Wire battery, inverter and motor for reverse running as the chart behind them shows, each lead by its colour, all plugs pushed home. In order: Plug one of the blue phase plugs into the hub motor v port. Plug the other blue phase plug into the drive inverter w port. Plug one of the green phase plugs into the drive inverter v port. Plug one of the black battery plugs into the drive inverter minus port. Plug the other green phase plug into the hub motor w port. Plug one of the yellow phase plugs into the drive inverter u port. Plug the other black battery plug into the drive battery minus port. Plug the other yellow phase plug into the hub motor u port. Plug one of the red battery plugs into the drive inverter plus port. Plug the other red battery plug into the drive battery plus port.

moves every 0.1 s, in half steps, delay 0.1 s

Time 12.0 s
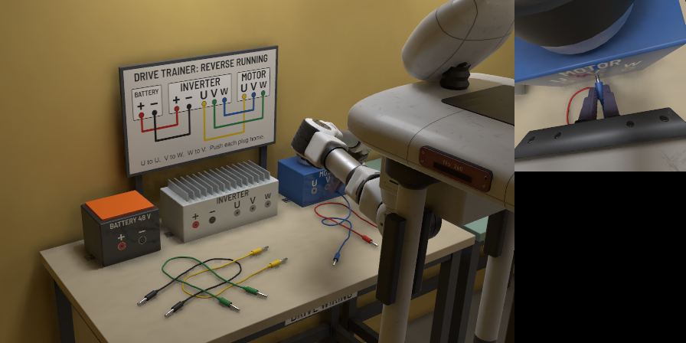C523 R564720738472587540582500557012e537644640

R489500515
R488500519
R487500521
R487500521
R488500517
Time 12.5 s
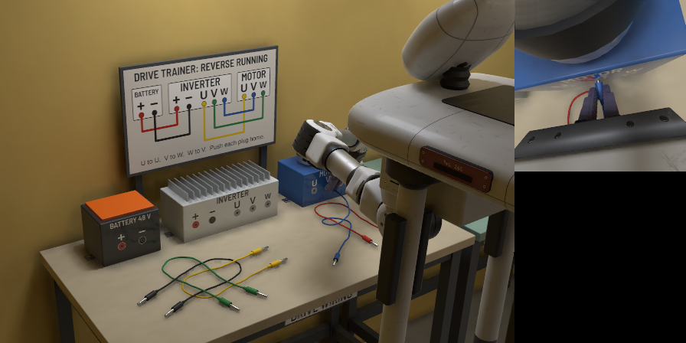C523 R563720740472587540582500557012e537644640

hold
R493500512
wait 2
R495500507504500502520
R499500502
hold
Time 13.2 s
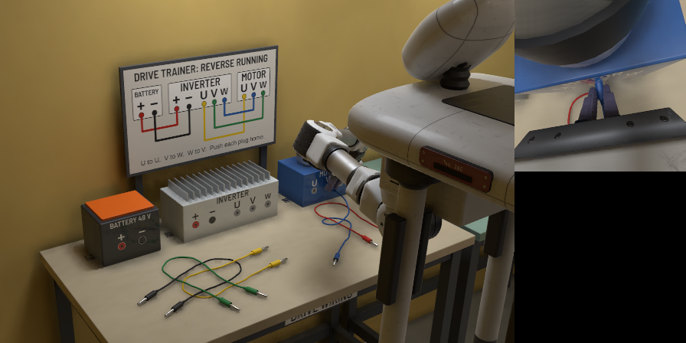C523 R562720741472587540582500557018e538645640

hold
hold
hold
hold
hold
R506484492
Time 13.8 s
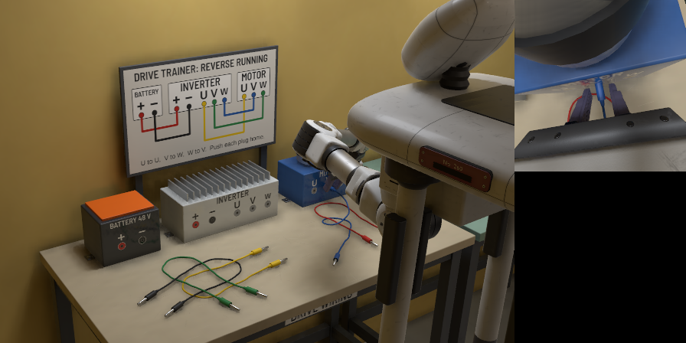C523 R562720741472587541582499557032e537645640

R509468484
R512458477500508500500
R513458471500520500500
R509470465500538500500
R505484463498554499500
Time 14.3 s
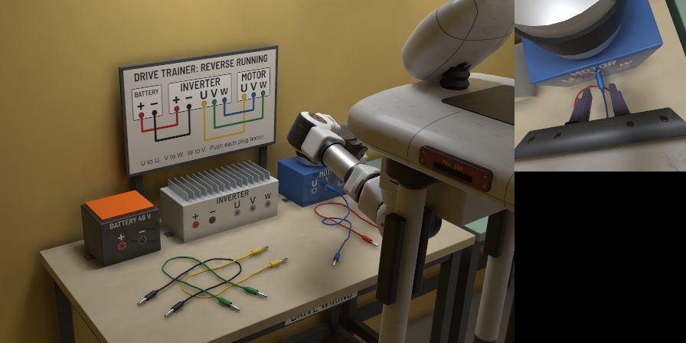C523 R566711734478586545590500544032e531637634

R502494460498564499500
R503498458501568498500
R503500453501572498500
R501500452499572497500
R501500452499572497500
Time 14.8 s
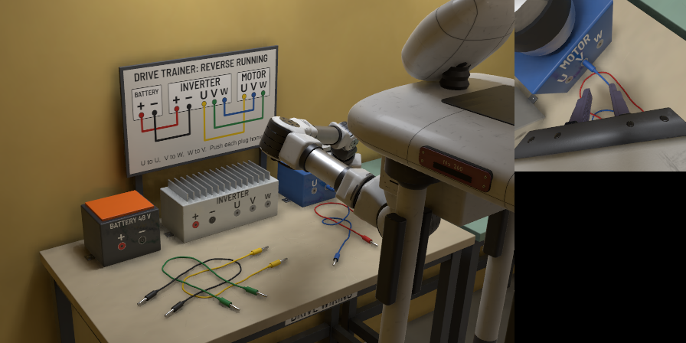C523 R566710724505587550599500489032e516637622

R501500452501572498500
R501500452500572500500
R499500452500572500500
R500500450500572500500
R498500449500574500500
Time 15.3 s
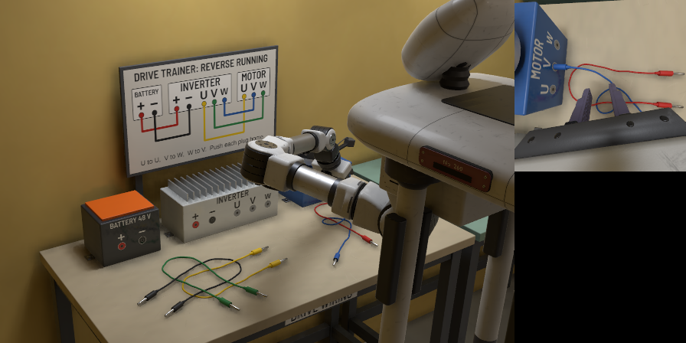C523 R566710709537587533567500426032e504649609

R498500449498574499500
R498502449498572499500
R498502449500572500500
R496502448500572500500
R494502447498572499500
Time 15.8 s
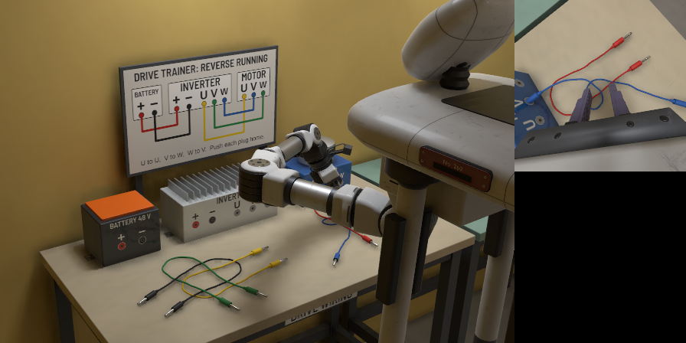C523 R566710697550587506512500401032e503657608

R496500448497572501500
R493500449499574502500
R493500449500574500500
R492502449500572500500
R491502450499572502500
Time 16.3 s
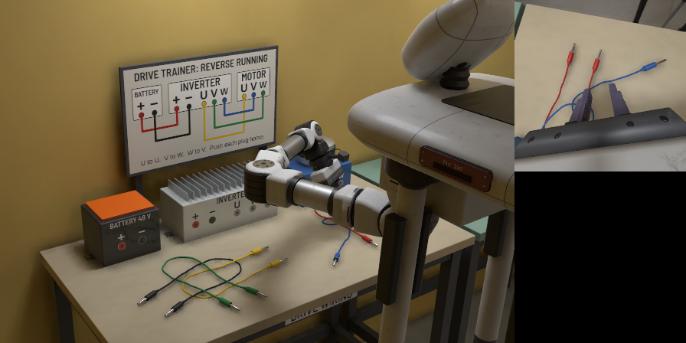C523 R564710683543586474447500415032e506660613

R491500450499572502500
R491500450499572502500e512476514
R491500450500572500500e512444514
R490500452500572500500e516418513
R489500454500572500500e516426509
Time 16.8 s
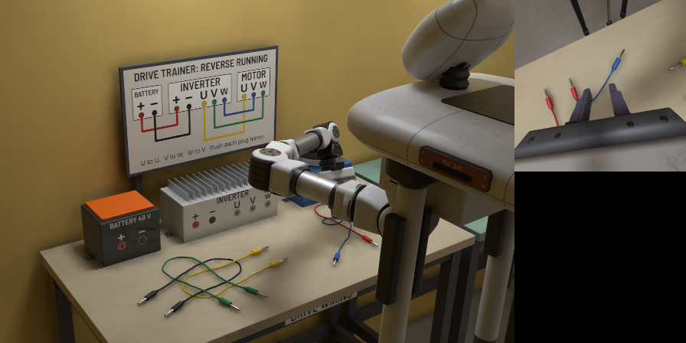C523 R562710668513587452404500473032e509649617

R490504457498570499500e512462507
R492510464498564499500
R493514471500554500500
R495512481500538500500
R498510488500522500500
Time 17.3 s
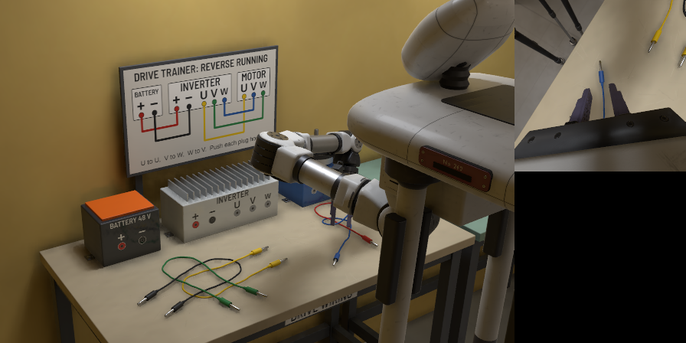C523 R560713659488587452403500523032e511644618

R500506496500510500500
hold
hold
R499514493
R496532485
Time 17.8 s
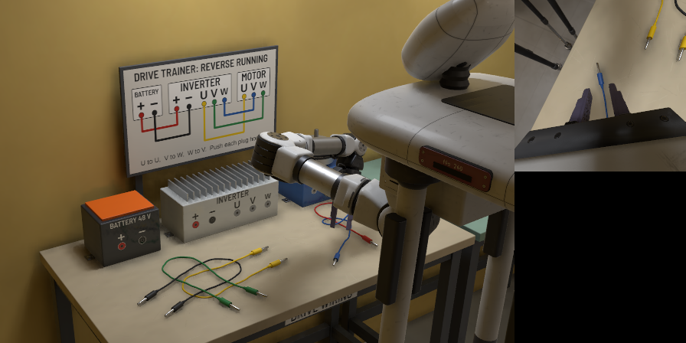C523 R560715658485587452405500530032e511645618

R495552476
R495564472
R494560473
R493546480
R497530488
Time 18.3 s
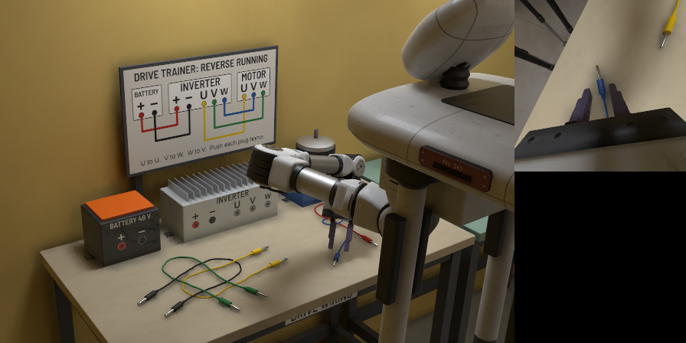C523 R558729652485587452404500530032e508652616

R499518493
R499510497
hold
hold
R500498500500500500468
hold
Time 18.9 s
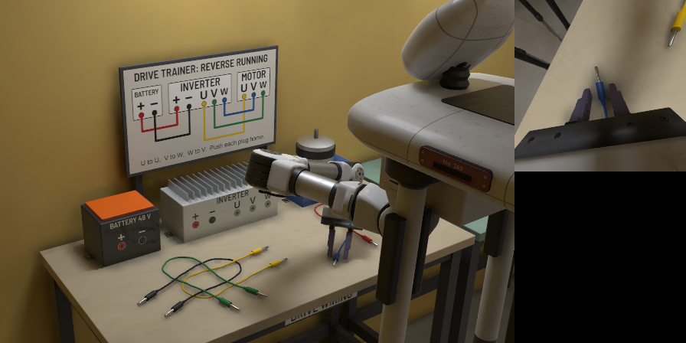C523 R558732651485587452404500530032e508654615

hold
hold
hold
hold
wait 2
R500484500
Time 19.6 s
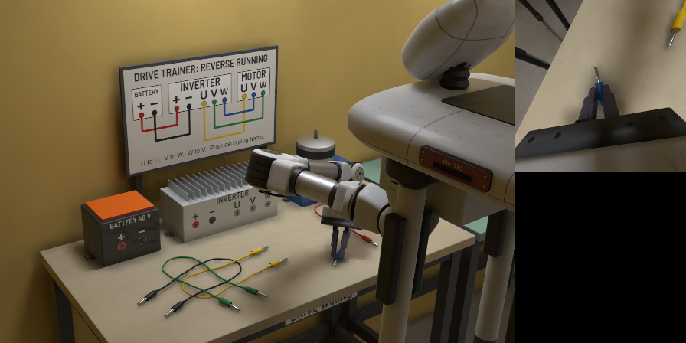C523 R558732651485587452404500530012e508653615

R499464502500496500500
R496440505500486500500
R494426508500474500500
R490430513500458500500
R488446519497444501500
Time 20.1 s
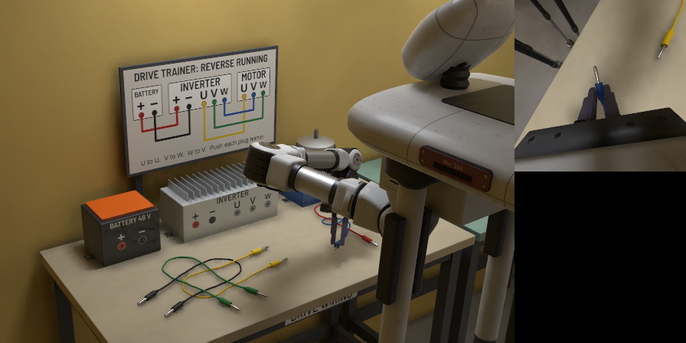C523 R557718652492587451401500516014e505646611

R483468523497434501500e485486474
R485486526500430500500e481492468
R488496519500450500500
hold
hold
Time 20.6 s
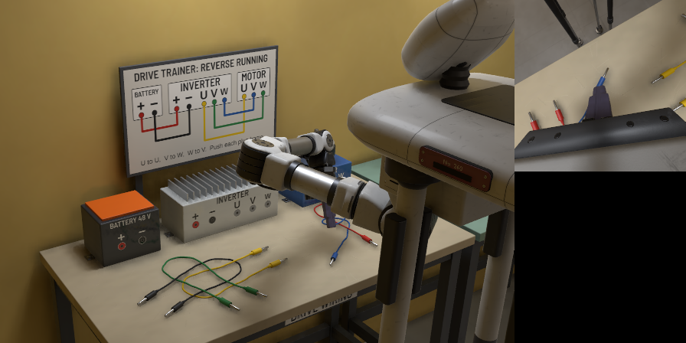C523 R553712657517587453406499465000e502644606

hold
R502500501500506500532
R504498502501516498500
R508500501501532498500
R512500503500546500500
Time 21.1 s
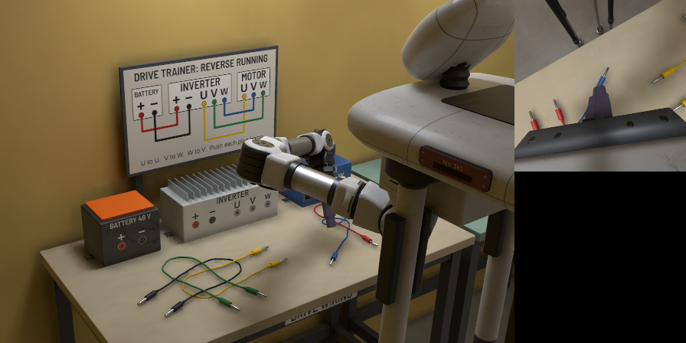C523 R554712657515586452404500470000e503645607

R516500504500556500500
R517502505500560500500
R516506504500554500500
R511510505500546500500
R507508503502532501500
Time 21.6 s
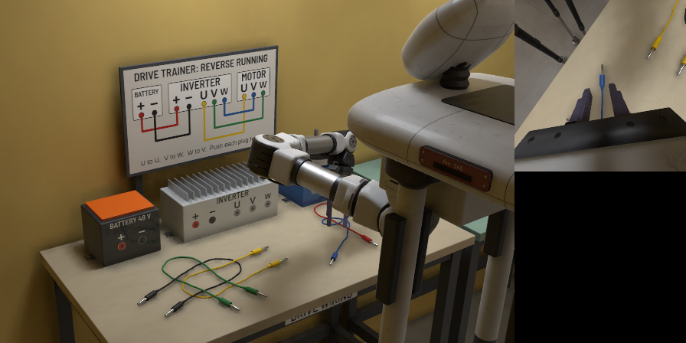C523 R558712658491586451402500518032e509645616

R506504502502520501500
R502502501
hold
hold
hold
